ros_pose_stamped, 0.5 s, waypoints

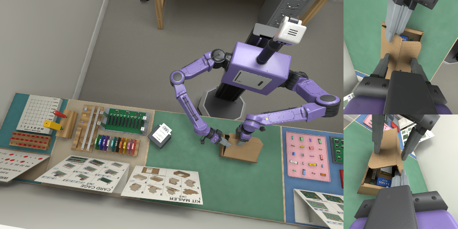R 552 -17 136, 14 95 -28, 66 12 74, 5. L 505 32 154, 28 5 -96, -94 -16 -29, 60. Base. Camera 795 -285 1243, -27 -11 -96, -33 94 -2
right_pose: {position: {x: 0.5521, y: -0.0173, z: 0.1362}, orientation: {x: -0.325, y: -0.732, z: -0.577, w: 0.161}}
right_gripper: {position: 0.0046}
left_pose: {position: {x: 0.5048, y: 0.0324, z: 0.1543}, orientation: {x: -0.755, y: 0.639, z: -0.093, w: 0.111}}
left_gripper: {position: 0.0601}
base: {forward: 0.0000, left: 0.0000, turn_left: 0.000}

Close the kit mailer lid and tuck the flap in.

right_pose: {position: {x: 0.5362, y: -0.0200, z: 0.1132}, orientation: {x: -0.230, y: -0.733, z: -0.637, w: 0.064}}
right_gripper: {position: 0.0021}
left_pose: {position: {x: 0.5116, y: 0.0335, z: 0.1130}, orientation: {x: -0.751, y: 0.637, z: -0.113, w: 0.133}}
left_gripper: {position: 0.0595}
